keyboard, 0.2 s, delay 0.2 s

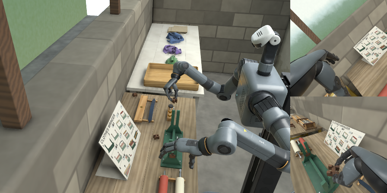R 203 946 1484, 25 86 -44, -93 10 -34, 11, tips 16 27 123, 25 63 125, 6 45 63, -14 43 56. L 144 752 746, -27 96 11, 88 29 -38, 96, tips 17 13 122, 29 -106 123, 6 -107 125, -18 -107 121. Base. Camera 1225, 1 53 85, 100 -2 0

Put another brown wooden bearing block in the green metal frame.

R> f2 s6 q8 x11
